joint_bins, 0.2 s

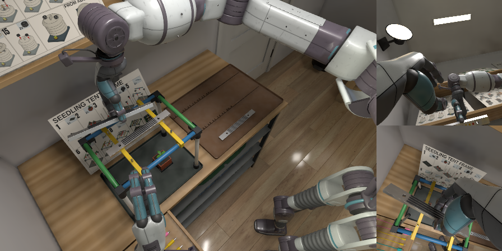R joints 111 36 -82 84 91 -99 104, 760 -107 447, -27 50 -82, 51 -65 -57, 20, tips 22 38 153, 34 78 154, 10 78 154. L joints 69 55 -72 103 49 57 28, 658 94 465, 33 -93 17, 6 -16 -99, 40, tips 21 -28 153, 34 -88 154, 9 -88 154. Torso joints 534. Base. Camera 532 303 1003, 4 -57 -82, -100 -6 -1

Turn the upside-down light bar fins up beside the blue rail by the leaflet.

132 129 119 136 105 128 123 10 128 128 128 128 128 128 128 128 128 128 128 128 128 128 128 128 87 128 128 128 128 128 128 128 128 128 128 128 128 128
